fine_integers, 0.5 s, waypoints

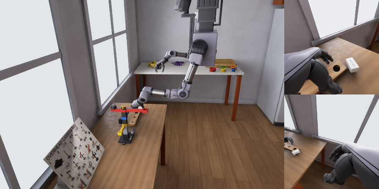R 460 -352 299, -8 46 -88, 99 17 0, 48, tips 15 16 124, 23 78 126, 5 79 125, -11 40 66, -27 38 59. L 533 181 91, -6 -42 -91, -99 15 0, 77, tips 15 -1 125, 25 -92 126, 5 -93 125, -11 -40 66, -27 -38 59. Base. Camera -29 1710 897, 30 -87 -38, -95 -31 -5
46026,-35212,29899,-17618,-20894,-4397,4780,1502,1558,12443,2330,7813,12568,500,7863,12522,-1131,4021,6615,-2702,3751,5937,53312,18115,9133,18157,-21061,4057,7688,1456,-68,12451,2463,-9219,12570,500,-9295,12537,-1134,-4041,6577,-2710,-3784,5930,0,0,0

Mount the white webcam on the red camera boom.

45941,-35235,29860,-17617,-20893,-4382,4786,1508,1548,12444,2382,7812,12567,500,7867,12518,-1142,4028,6563,-2738,3788,5896,53230,18086,9100,18158,-21054,4051,7663,1469,-74,12453,2478,-9174,12567,500,-9237,12519,-1140,-4040,6586,-2728,-3776,5886,127,-9,-1351
